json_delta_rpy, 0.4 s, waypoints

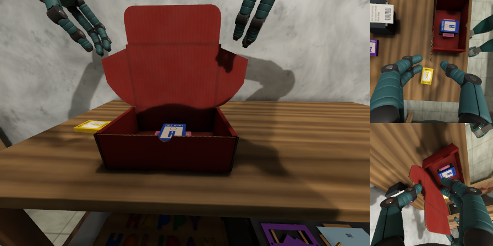R 391 -255 229, 22 25 -94, -62 78 6, 37, tips 0 -27 145, 12 26 147, -12 27 147. L 569 14 219, -18 -39 -90, -91 42 0, 35, tips 0 27 145, 12 -26 146, -12 -26 146. Base. Head -24 25. Camera 185 -37 178, 83 -37 -42, -41 -91 0

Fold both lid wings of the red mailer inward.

{"right": {"position": {"x": 25.7, "y": -50.8, "z": -5.5}, "rotation": {"roll": 1.3, "pitch": -7.8, "yaw": 25.0}, "thumb": {"thumb_x": 0.0, "thumb_y": -0.4, "thumb_z": -0.1}, "index": {"index_x": 0.0, "index_y": -0.4, "index_z": 0.2}, "middle": {"middle_x": 0.0, "middle_y": -0.4, "middle_z": 0.2}}, "left": {"position": {"x": 0.5, "y": 0.9, "z": 0.0}, "thumb": {"thumb_x": 0.0, "thumb_y": -0.4, "thumb_z": -0.4}, "index": {"index_x": 0.0, "index_y": -0.5, "index_z": 0.0}, "middle": {"middle_x": 0.0, "middle_y": -0.5, "middle_z": 0.0}}, "base": {"forward": -0.5, "left": 0.0, "turn_left": -0.1}}
